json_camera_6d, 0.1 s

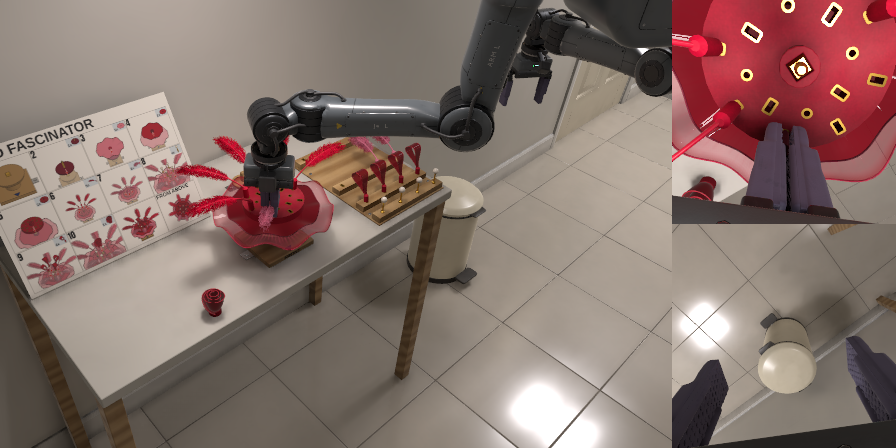R 503 -340 1627, -5 77 63, -97 10 -21, 94. L -135 -31 1234, -6 75 65, 100 6 1, 7. Base. Camera 1703, 5 -77 -63
{"right": {"position": [0.503, -0.340, 1.627], "rotation": [0.226, 0.627, -0.745, -0.973, 0.102, -0.208], "gripper": 0.094}, "left": {"position": [-0.135, -0.031, 1.234], "rotation": [0.031, -0.653, 0.756, 0.998, 0.062, 0.013], "gripper": 0.007}, "base": [0.000, 0.000, 0.000]}

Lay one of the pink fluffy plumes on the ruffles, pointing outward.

{"right": {"position": [0.503, -0.340, 1.627], "rotation": [0.226, 0.627, -0.745, -0.973, 0.102, -0.208], "gripper": 0.094}, "left": {"position": [-0.135, -0.031, 1.234], "rotation": [0.031, -0.653, 0.756, 0.998, 0.062, 0.013], "gripper": 0.022}, "base": [0.000, 0.000, 0.000]}
